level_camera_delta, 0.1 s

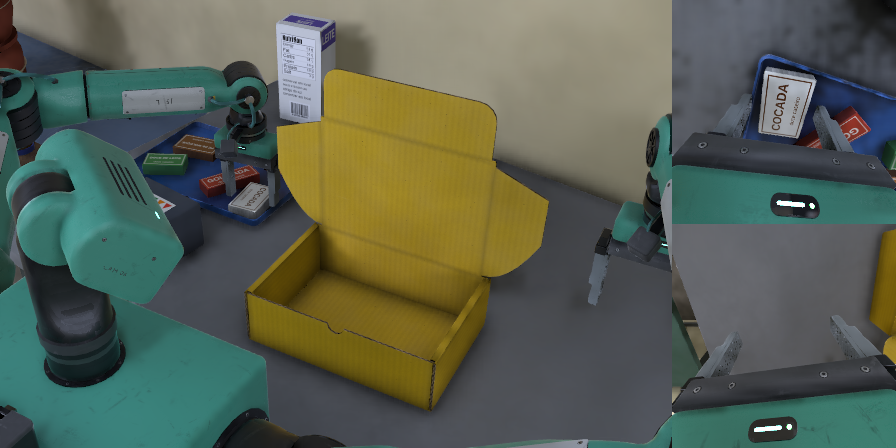R 360 622 722, 0 100 0, -87 0 49, 110. L -150 805 1252, 1 100 0, -92 1 40, 77. Base. Camera 838, 0 57 82, 100 0 0

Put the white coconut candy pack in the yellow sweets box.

R500500500 L500500500500500500476 B500500500
